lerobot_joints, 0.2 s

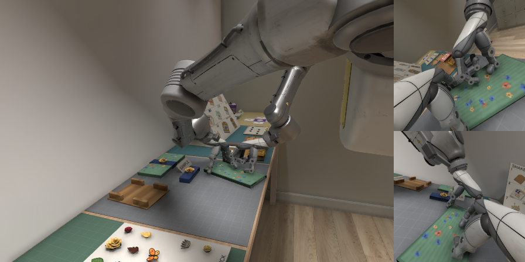R joints 64 72 -113 128 163 52 -42, 471 -278 21, 19 32 -93, 98 -8 17, 12, tips 16 30 122, 18 71 124, 7 47 80, -11 44 71. L joints 80 -5 -117 38 -19 35 99, 557 -277 18, 0 -2 -100, 16 99 -2, 104, tips 9 10 133, 25 -111 135, 7 -111 135, -11 -111 131. Torso joints 785. Camera 97 541 426, 55 -79 -27, -83 -56 -4
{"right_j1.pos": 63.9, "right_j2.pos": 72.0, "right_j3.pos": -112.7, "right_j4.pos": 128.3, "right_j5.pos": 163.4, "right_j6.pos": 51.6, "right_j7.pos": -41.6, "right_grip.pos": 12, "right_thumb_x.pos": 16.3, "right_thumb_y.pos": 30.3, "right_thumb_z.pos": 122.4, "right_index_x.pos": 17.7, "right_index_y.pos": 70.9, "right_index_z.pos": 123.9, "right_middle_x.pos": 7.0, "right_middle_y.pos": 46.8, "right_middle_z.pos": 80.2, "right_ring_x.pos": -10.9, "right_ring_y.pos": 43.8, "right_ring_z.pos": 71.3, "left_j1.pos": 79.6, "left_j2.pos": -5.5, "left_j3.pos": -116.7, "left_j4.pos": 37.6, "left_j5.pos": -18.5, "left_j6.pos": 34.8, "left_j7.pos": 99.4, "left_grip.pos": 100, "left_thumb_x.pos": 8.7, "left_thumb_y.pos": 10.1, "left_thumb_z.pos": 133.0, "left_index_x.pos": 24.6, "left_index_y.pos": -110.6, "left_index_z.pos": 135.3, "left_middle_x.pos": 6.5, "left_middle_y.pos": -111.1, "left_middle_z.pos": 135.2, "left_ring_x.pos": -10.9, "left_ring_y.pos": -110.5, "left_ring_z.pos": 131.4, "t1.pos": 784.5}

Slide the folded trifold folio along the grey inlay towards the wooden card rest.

{"right_j1.pos": 63.9, "right_j2.pos": 72.0, "right_j3.pos": -112.7, "right_j4.pos": 128.2, "right_j5.pos": 163.4, "right_j6.pos": 51.5, "right_j7.pos": -41.6, "right_grip.pos": 12, "right_thumb_x.pos": 16.1, "right_thumb_y.pos": 30.2, "right_thumb_z.pos": 122.5, "right_index_x.pos": 17.6, "right_index_y.pos": 70.5, "right_index_z.pos": 123.4, "right_middle_x.pos": 7.0, "right_middle_y.pos": 46.8, "right_middle_z.pos": 80.3, "right_ring_x.pos": -10.9, "right_ring_y.pos": 43.6, "right_ring_z.pos": 71.7, "left_j1.pos": 79.1, "left_j2.pos": -6.0, "left_j3.pos": -116.6, "left_j4.pos": 36.8, "left_j5.pos": -18.3, "left_j6.pos": 35.1, "left_j7.pos": 98.9, "left_grip.pos": 87, "left_thumb_x.pos": 6.7, "left_thumb_y.pos": -1.8, "left_thumb_z.pos": 135.5, "left_index_x.pos": 24.6, "left_index_y.pos": -108.0, "left_index_z.pos": 135.8, "left_middle_x.pos": 6.5, "left_middle_y.pos": -110.1, "left_middle_z.pos": 135.2, "left_ring_x.pos": -10.9, "left_ring_y.pos": -108.8, "left_ring_z.pos": 131.7, "t1.pos": 784.3}
